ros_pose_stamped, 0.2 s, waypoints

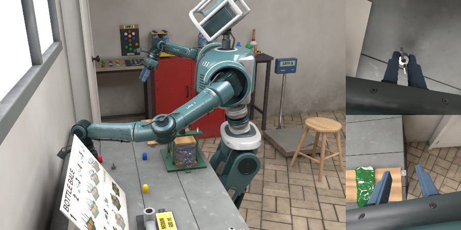R 438 -343 248, 45 16 -88, 35 -94 1, 44. L 591 362 37, 0 1 -100, 38 -92 -1, 16. Base. Camera 235 1473 728, 2 -93 -36, -100 -1 -2
right_pose: {position: {x: 0.4376, y: -0.3428, z: 0.2477}, orientation: {x: -0.953, y: -0.175, z: -0.245, w: 0.037}}
right_gripper: {position: 0.0440}
left_pose: {position: {x: 0.5907, y: 0.3617, z: 0.0371}, orientation: {x: -0.981, y: -0.194, z: -0.003, w: 0.005}}
left_gripper: {position: 0.0157}
base: {forward: 0.0000, left: 0.0000, turn_left: 0.000}

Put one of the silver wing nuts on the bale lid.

right_pose: {position: {x: 0.4374, y: -0.3429, z: 0.2478}, orientation: {x: -0.953, y: -0.175, z: -0.245, w: 0.037}}
left_pose: {position: {x: 0.5746, y: 0.3474, z: 0.0792}, orientation: {x: -0.981, y: -0.194, z: -0.002, w: 0.005}}
left_gripper: {position: 0.0003}
base: {forward: 0.0001, left: 0.0000, turn_left: 0.000}
